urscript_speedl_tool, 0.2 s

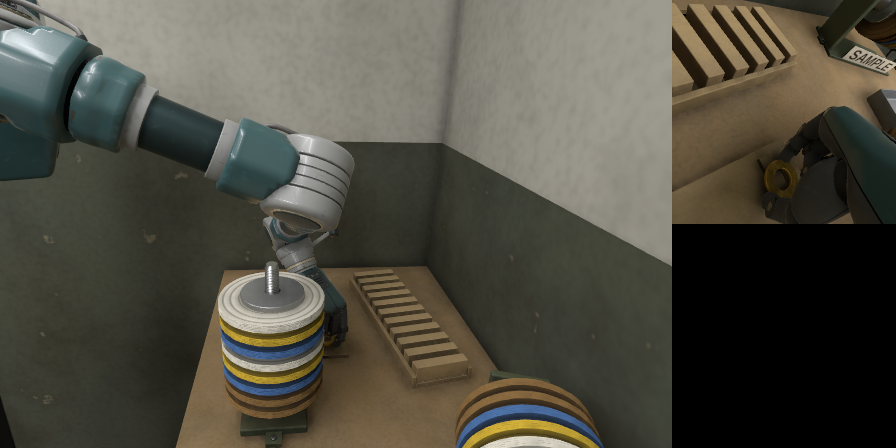R 3 501 705, 4 100 3, 66 0 -75, 19, tips 15 23 124, 15 71 125, 6 44 65, -10 40 58, -21 41 52. Base. Camera 527, 1 36 93, 100 -4 0

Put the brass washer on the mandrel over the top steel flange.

speedl(in_tool([0.005, 0.000, -0.061, 0.00, 0.00, 0.00]), a=5)
rq_move(243)
set_thumb([0.000, 0.000, 0.000])
set_index([0.000, 0.000, 0.000])
set_middle([0.000, 0.000, 0.000])
set_ring([0.000, 0.004, -0.005])
set_little([-0.002, 0.004, -0.005])
set_base([0.000, 0.000, 0.00])
